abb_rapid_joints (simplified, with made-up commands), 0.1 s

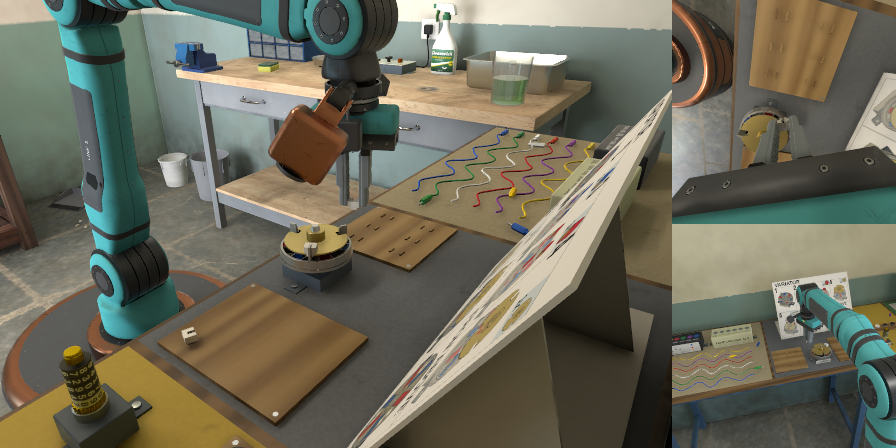R joints 3 4 95 0 81 67, 693 -35 106, 0 0 -100, 94 33 0, 15. Camera 1003 -559 371, -49 75 -45, 85 53 -3
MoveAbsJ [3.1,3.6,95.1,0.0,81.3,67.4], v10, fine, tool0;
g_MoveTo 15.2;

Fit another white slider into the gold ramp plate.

MoveAbsJ [5.2,1.1,97.8,-0.1,81.2,37.9], v150, fine, tool0;
g_MoveTo 9.1;
